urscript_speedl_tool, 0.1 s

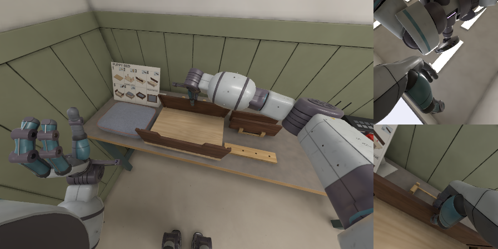R 42 530 641, -1 100 1, 26 0 97, 9, tips 21 41 153, 33 71 156, 9 71 154. L -264 194 173, 14 -84 53, -22 49 84, 69, tips 21 -13 153, 34 -103 154, 9 -103 154. Base. Head 5 50. Camera 1526, 0 77 64, 100 0 0

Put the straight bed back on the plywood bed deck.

speedl(in_tool([-0.002, -0.008, 0.011, 0.00, 0.00, 0.00]), a=5) # right
rq_move(255) # right
set_thumb([-0.009, -0.089, 0.048]) # right
set_index([0.013, 0.054, 0.028]) # right
set_middle([0.001, 0.026, 0.016]) # right
speedl(in_tool([0.000, 0.000, 0.000, 0.00, 0.00, 0.00]), a=5) # left
rq_move(107) # left
set_thumb([0.000, 0.000, 0.000]) # left
set_index([0.000, 0.000, 0.000]) # left
set_middle([0.000, 0.000, 0.000]) # left
set_base([0.000, 0.000, 0.00])
set_head([0.00, 0.00])
